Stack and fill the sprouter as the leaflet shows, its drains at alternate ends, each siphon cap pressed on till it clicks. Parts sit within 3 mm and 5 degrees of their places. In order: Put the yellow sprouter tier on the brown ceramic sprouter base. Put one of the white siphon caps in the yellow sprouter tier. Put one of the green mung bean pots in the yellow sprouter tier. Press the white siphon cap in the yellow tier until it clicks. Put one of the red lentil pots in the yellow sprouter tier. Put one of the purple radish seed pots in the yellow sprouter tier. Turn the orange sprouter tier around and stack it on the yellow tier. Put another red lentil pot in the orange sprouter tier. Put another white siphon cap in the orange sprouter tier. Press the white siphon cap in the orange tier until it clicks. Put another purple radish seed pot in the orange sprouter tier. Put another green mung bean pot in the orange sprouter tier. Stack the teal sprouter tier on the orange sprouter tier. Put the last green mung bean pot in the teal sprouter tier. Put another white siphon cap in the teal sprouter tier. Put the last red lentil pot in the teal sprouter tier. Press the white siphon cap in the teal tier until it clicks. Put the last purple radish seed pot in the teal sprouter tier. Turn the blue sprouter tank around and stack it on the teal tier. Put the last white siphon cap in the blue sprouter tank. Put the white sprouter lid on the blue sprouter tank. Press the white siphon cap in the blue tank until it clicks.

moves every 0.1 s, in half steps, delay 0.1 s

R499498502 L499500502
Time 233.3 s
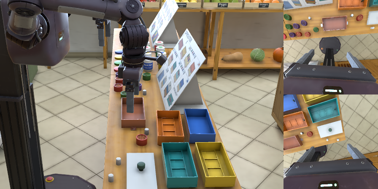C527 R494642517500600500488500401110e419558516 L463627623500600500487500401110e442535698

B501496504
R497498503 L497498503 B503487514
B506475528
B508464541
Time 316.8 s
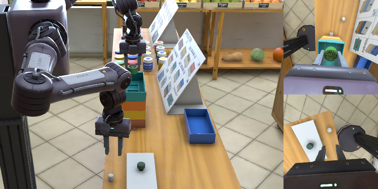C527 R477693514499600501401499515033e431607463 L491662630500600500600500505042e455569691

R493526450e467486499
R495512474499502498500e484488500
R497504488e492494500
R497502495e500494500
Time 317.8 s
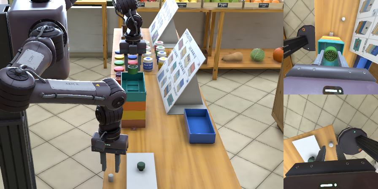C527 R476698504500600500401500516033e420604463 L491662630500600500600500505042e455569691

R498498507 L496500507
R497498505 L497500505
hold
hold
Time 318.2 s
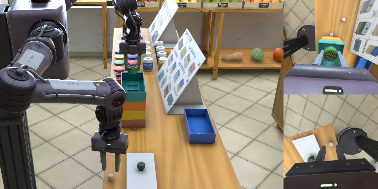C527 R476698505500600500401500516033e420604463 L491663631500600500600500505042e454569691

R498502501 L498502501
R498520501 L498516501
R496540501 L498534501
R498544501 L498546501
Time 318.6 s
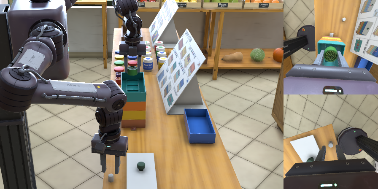C527 R475701505500600500401500516033e421604463 L491665631500600500600500505042e455570691

R500538500500500500475 L499548502
R499522502 L497536503
L496522501500500500513
L496510501
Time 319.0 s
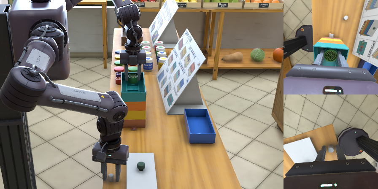C527 R476709505500600500401500516031e426603463 L491674631500600500600500505042e458575691

hold
R498498501
L499500502
hold
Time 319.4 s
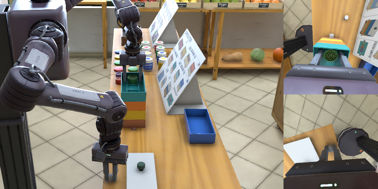C527 R475708505500600500401500516017e425603463 L491675631500600501600500505055e459575690

R499496502
R498484507
R501470518 L496496501
R506458548498496501500 L497482503
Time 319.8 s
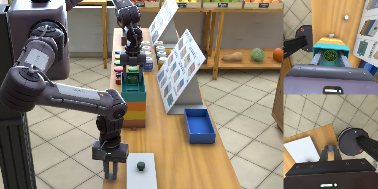C527 R476706505500600500401500516017e425603463 L491675631500600501600500505055e459575690

R513452579498494501500 L497464505
R517448597500494500500 L496436516e472466512
R517446603500494500500 L491420529e457458524
R517444603500492500500 L480446563e444478546
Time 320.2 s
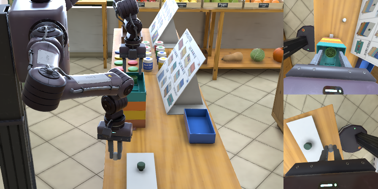C527 R479696523500600500401500513017e438604464 L491665633500600500600500505055e455571692

R515444604500492500500 L471490595500500500505e436506564
R516444606500494500500e625462564 L469524608e434526569
R518444607500494500500e617434581 L470542605e436534564
R519444603500494500500e599412594 L471554601500500500500e440540555
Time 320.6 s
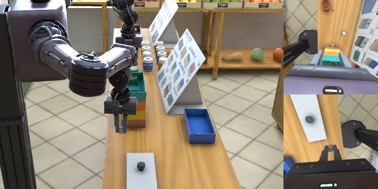C527 R483684546501600500400501507017e465599475 L485664653500600500600500505055e441571705

R516446601501492502500e579398603 L472558596
R516446599500492500500e559408606 L471562593
R516446599500494500500e547438599 L472566590
R516446601502494499500e531440600 L474568588e446560531
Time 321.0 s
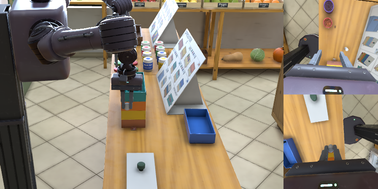C527 R488672568500600499400500502017e483579497 L479678674500600500600500504060e427581716

R518448599502492499500e520440598 L477568585e446566525
R516454591500492500500e515460587 L477564576e453560519
R512466576e513480571 L480554563e464544512
R507490544502498499500e509496543 L486534541e481524505
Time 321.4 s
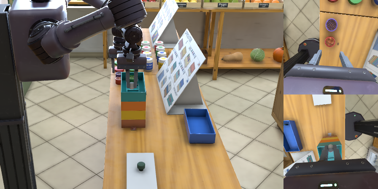C527 R491661590500600499400500497017e488567518 L474693692500600500600500505060e414594722

R504510515502498499500 L493516520
R500514500 L498506507
R499508498 L498502501
L498500501
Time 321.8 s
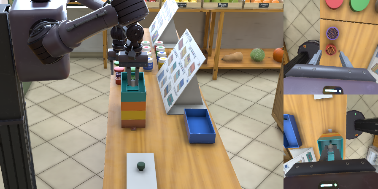C527 R492662594500600500400500496017e489567524 L473697697500600500600500505060e411597723

hold
hold
hold
hold
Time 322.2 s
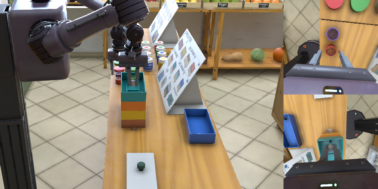C527 R492663594500600500400500496017e490567525 L473697698500600500600500505060e410598723

hold
R498500494 L499498496
R500500492 L500496494
hold
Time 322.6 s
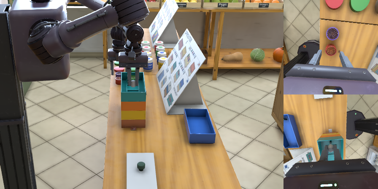C527 R492663594500600500400500496017e490567524 L473697697500600500600500505060e411597723

hold
hold
hold
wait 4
R498512499 L497520497
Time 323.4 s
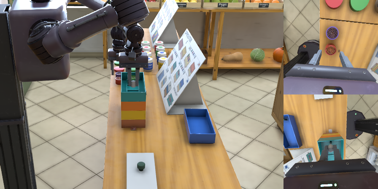C527 R493663593500600500400500496017e489568524 L473697697500600500600500505060e411597723

R498524501 L497542497e516518500
R498532501 L499546498e518524499
R500534500 L499538498500500500472
R498530499 L499520498
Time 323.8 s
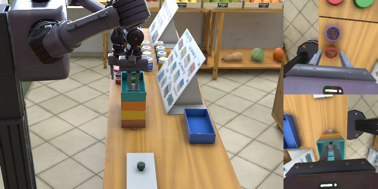C527 R493668594500600499400500496017e492571526 L473705697500600500600500505060e414601723

R497522497
R497518497
R498518499502500499511
R498510499
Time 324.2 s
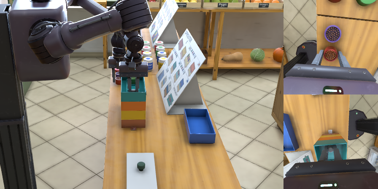C527 R493673594500600500400500496017e493573527 L473707697500600500600500505044e414601723

R499502496500500500500
hold
R498494499
R498474499
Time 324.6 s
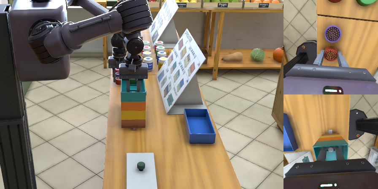C527 R493675594500600500400500496028e493574527 L473707697500600500600500505042e414601723

R495458497
R482468494
R469490492 L498496499
R476508494 L498484494
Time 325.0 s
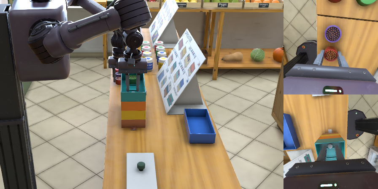C527 R491669594500600500400500496028e491571525 L473707697500600500600500505042e414601723

R491520498 L501468487
R499520498 L509450463
R499514496 L514436436
R499514496 L516430421
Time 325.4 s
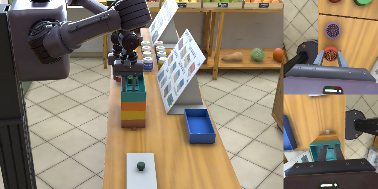C527 R488671593501600500400501496027e492572525 L474701693501600500600499505042e414600723

R499510496 L521426414
R499490496 L521424414e559458480
R505468497e488480493 L519424414e565440472
R535460493 L517422415e563428463
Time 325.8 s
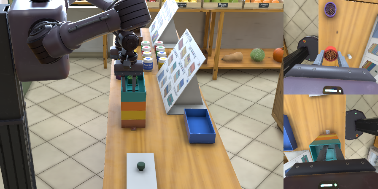C527 R488670593501600500400501496028e492572525 L478685675500600500600500505042e424594720

R567470488500502500540 L514422412e560420453
R591486486500502500540 L515430409e558428447
R606494486500500500540 L521438406e558430437
R610498485500500500540 L524446403e558440431
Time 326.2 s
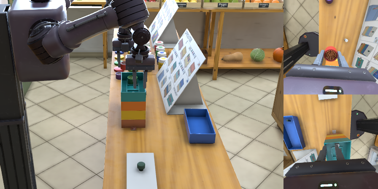C527 R502664591500600500400500497028e490569523 L482668656500600501600500505042e437577710

R610502485500502500540 L522456397e560458428
R608508486502502499540 L521468391e564474423
R606518486501502498540 L521480391e563486419
R600534486499502498540 L520496404e555496425
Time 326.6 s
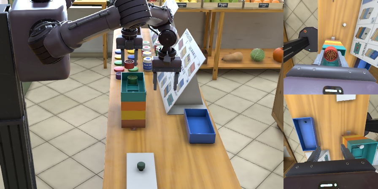C527 R527665589499600500400499497068e492570527 L488659634500600501600500505042e451567694

R594550488499500498540 L515508424
R585566492499500498534 L508514459
R573576495e523578554 L501518489
R557574497e519588549 L497514503
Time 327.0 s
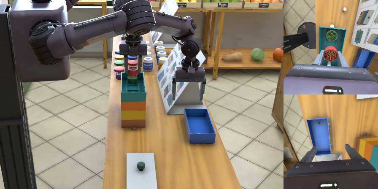C527 R548676586499600500400499498105e496579538 L492660617500600501600500505042e460567681

R541568497e512578544 L497508503
R524546498
R510524497
R504512499
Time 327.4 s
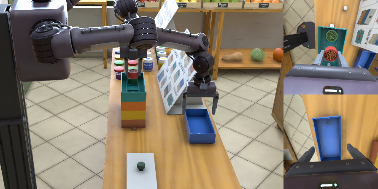C527 R559690585499600500400499498110e498594547 L492662618500600500600500505042e461568681

R500508500
hold
hold
hold
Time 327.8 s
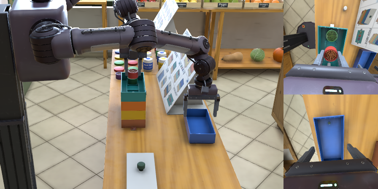C527 R560692585500600500400500498110e498596548 L492662618500600500600500505042e461568681

hold
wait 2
R494498500 L494500502
R492498500
hold
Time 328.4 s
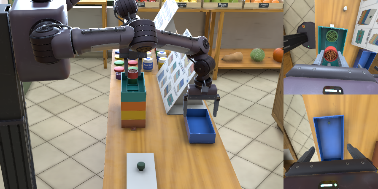C527 R560692585500600500400500498110e498596548 L491662618500600500600500505042e461568681

hold
hold
L498518501
L499536498
L499548498
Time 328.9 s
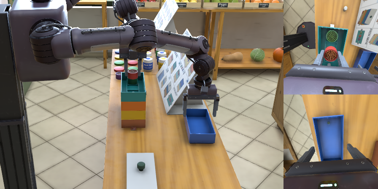C527 R560692585500600500400500498110e499596548 L491664618500600500600500505042e461568681

L498548499
L496538499
L496524501500500500513
R496496499 L498510501
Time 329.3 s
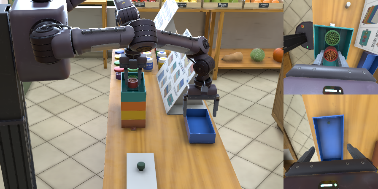C527 R560692585500600500400500498110e499596548 L491674618500600500600500505042e465574680

hold
hold
hold
hold
hold
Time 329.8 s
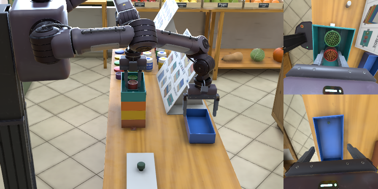C527 R560692585500600500400500498110e499595548 L491675618500600500600500505042e465575680

hold
L498496501
L498484501
L497466503
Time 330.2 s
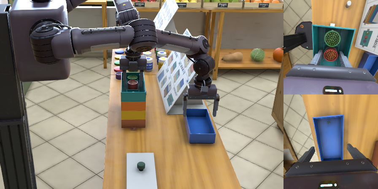C527 R560692585500600500400500498110e499595548 L492675618500600500600500505055e465574680

L493438514499498498500
L490420534500496500500
L483442567500492500500
L478478597500488500505e439494574
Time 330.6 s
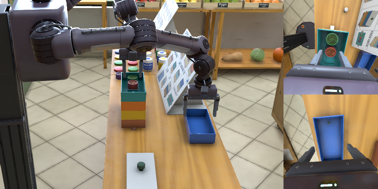C527 R560692585500600500400500498110e499595548 L491663621500600500600500506055e459569684

L476504614500486500500e434510580
L476518614500486500500e435522575
L475530610501486502500
L476536606502486501500
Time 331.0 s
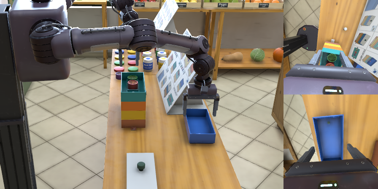C527 R560692585500600500400500498110e498595548 L486662645501600499599500516060e444570702

L476540604502486499500
L478544603502486499500
L477548601500488500500e437540537
L477550599500488500500
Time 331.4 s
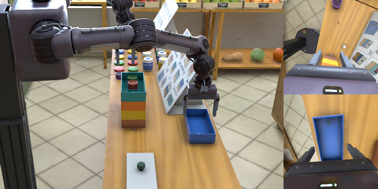C527 R560692585500600500400500498110e499596548 L481671668500600500596500527060e429579715

L479552599502486499500
L480556596502488499500
L479556594502488499500e455554516
L479554592502488499500e456554514
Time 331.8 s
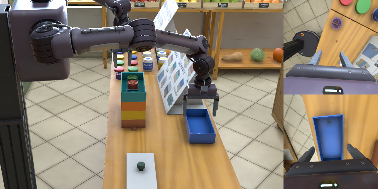C527 R560692585500600500400500498110e499596548 L476685693500600499593500536060e411593722

Re500514506 L479550584502488499500e469538508
L484542571502490499500e482522503
L491526544e492514502
L495512522500498500500
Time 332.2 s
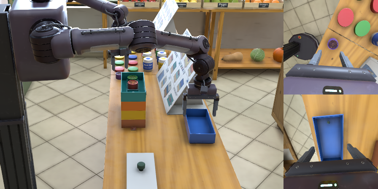C527 R559692585500600500400500498110e499597547 L473695709500600500590500543060e405599723

L496504509500498500500
L497502505
hold
L498498499
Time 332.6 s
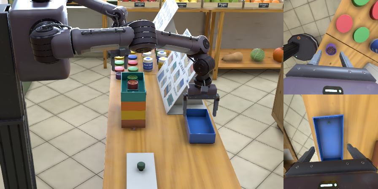C527 R560692585500600500400500498110e499597547 L472697713500600500589500545060e404600723

hold
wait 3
L499498496
L499496496
L499496496
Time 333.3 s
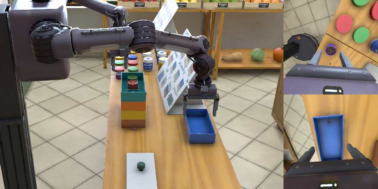C527 R560692585500600500400500498110e499597548 L472697713500600500590500545060e405600723

hold
hold
L498520499
L499540498
L499544496e523512500
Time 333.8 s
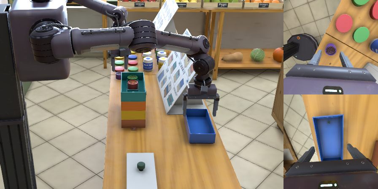C527 R560692585500600500400500498110e499597548 L472699713500600500589500545060e405600723

L499536498501500498472e516516500
L498520499e512508499
Le509502502
L497498497500500500500
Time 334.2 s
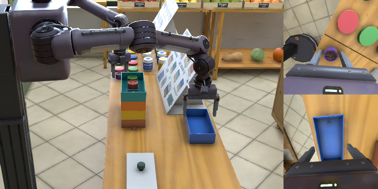C527 R560692585500600500400500498110e499597547 L472707713500600500589500545060e408602723

hold
L499498498
hold
hold
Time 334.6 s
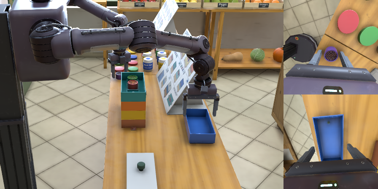C527 R560692585500600500400500498110e499597547 L472707713500600500589500545060e408602723

hold
hold
L499496496
L500482494
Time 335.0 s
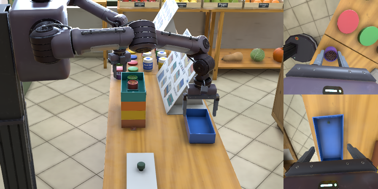C527 R560692585500600500400500498110e499597547 L472707713500600500589500545042e408602723

L502464483
L505446455500498500500
L510432427500496500500
L514422412500496500500
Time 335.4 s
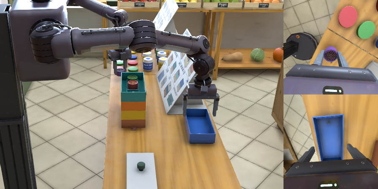C527 R560692585500600499400500498110e499597547 L474698706501600500589500546042e407601723

L514420405500494500500
L514420405e553466490
L516422405499496502500e562446486
L516422403499496502500e573428472
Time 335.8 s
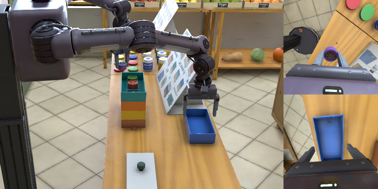C527 R560692585500600500400500498110e499597548 L477681686501600500587499549042e414596722

L515428399500496500500e573418462
L515438395500494500500e575422453
L518450388500494500500e578424442
L519464383498494501500e582438433
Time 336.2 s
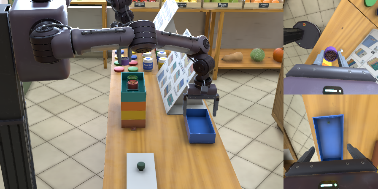C527 R560692585500600500400500498110e499597548 L481666664500600501585499552042e429580715

L520476381498494501500e584460428
L520488379498494501500e587478421
L519496377500494500500e584488418
L521498376499494498500e577494409
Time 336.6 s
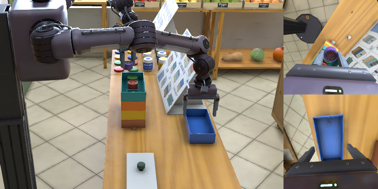C527 R560692585500600500400500498110e499597548 L486662638500600501583500556042e447569699

L520498379e568498405
L516498388498496499500e557502410
L514498405498494499500
L508500438
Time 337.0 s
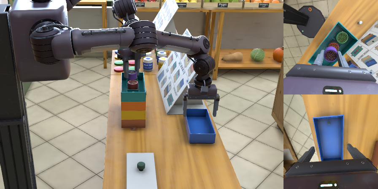C527 R560692585500600500400500498110e499596547 L491662612500600500581500559042e462568679

L503500466
L500498485
L498498494
hold
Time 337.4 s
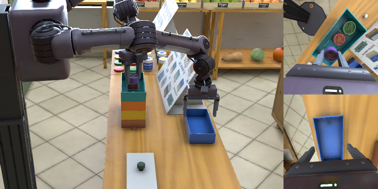C527 R560692585500600500400500498110e499596547 L492662605500600500580500560042e466569671

L498498499
hold
hold
hold
hold
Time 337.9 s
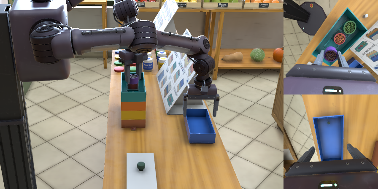C527 R560692585500600500400500498110e499596547 L492662605500600500580500560042e466569670

L497500503
L497500505
hold
hold
hold
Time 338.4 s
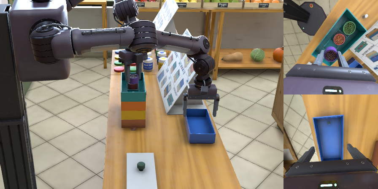C527 R560692585500600500400500498110e499596547 L492662605500600500580500560042e466569671

R498510499 L498518499
R498524499500502500500 L498536499
R498540499 L500548500
R498548499 L501550502
